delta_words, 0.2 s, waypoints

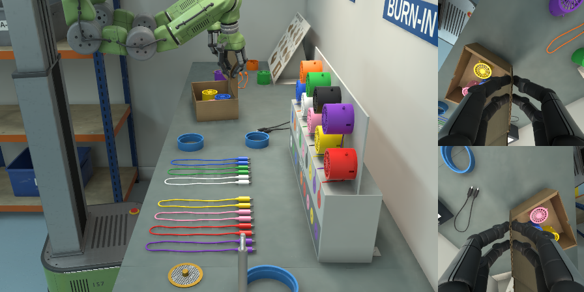R 43 419 1483, 8 98 16, -90 1 43, 0, tips 18 -6 146, 18 7 146, -18 7 145, -18 -6 145. L 4 419 1765, 12 98 -13, 75 -1 66, 0, tips 18 7 146, 18 -6 146, -18 -7 146, -18 6 146. Base. Camera 608, -1 43 90, 100 2 0

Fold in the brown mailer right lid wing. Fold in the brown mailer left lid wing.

R left 6 down 1 away 4 cw 10 tipleft 1t500517491i500476486m500477488r500522487 L left 5 near 5 ccw 10t500485492i500523487m500523487r500477487 B500500500
